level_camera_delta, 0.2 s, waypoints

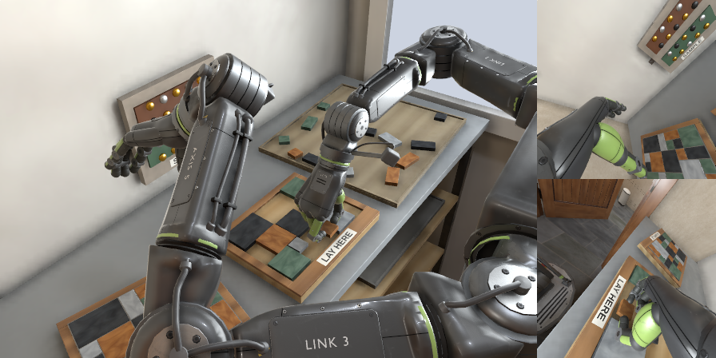R 81 662 654, 10 99 9, -64 13 -76, 14, tips 17 27 107, 17 66 108, 6 45 63, -10 43 56, -22 42 51. L -187 426 530, -29 94 -15, 79 15 -59, 96, tips 15 12 123, 21 -106 124, 4 -106 125, -13 -107 122, -28 -104 102. Base. Camera 701, -3 63 78, 100 5 0

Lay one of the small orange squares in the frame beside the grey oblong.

R500504502500500500486t500508497i501492497m500500500r500500500l500500500 L500500500 B500500500
